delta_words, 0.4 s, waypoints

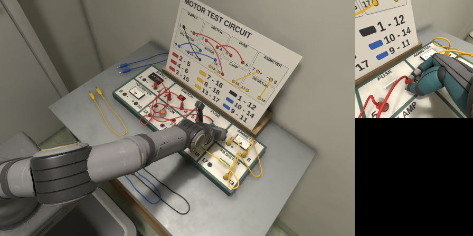R 153 678 399, -3 73 68, 95 24 -21, 2, tips 10 28 104, 15 46 105, 6 38 53. Base. Camera 744, 4 84 54, 100 -4 0

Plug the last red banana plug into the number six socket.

R down 5 away 1 tipaway 0 close 2t507535481i505471481m500500501 B500500500
